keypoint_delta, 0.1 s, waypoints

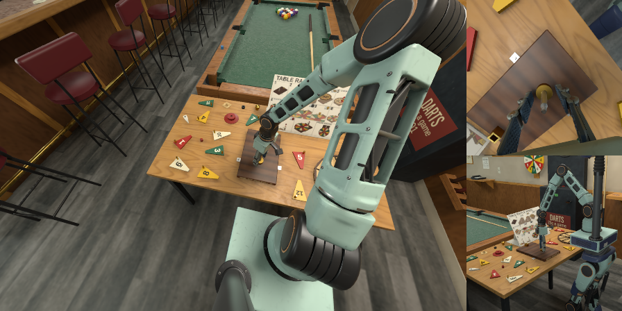R 138 688 398, 0 100 0, -66 0 -75, 56. Base. Camera 750, 0 86 52, 100 0 0

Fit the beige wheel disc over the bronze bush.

R509441499502500502496500496 B500501500
